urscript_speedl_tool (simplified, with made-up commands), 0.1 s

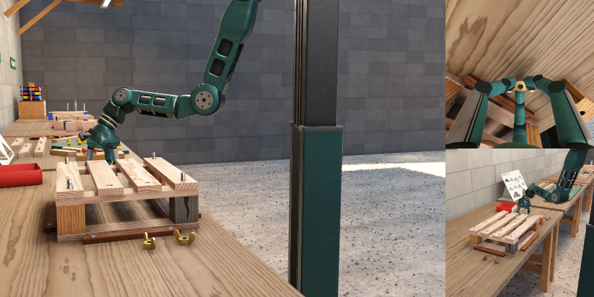R -362 267 1415, 0 100 0, 87 0 50, 18, tips 0 -16 152, 16 9 152, -15 9 152. Base. Camera 306, 0 13 99, 100 0 0

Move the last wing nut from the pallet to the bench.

speedl(in_tool([0.001, -0.003, 0.070, 0.00, 0.00, 0.00]), a=5)
rq_move(250)
set_thumb([0.000, 0.000, 0.000])
set_index([0.000, 0.000, 0.000])
set_middle([0.000, 0.000, 0.000])
set_base([0.000, 0.000, 0.00])
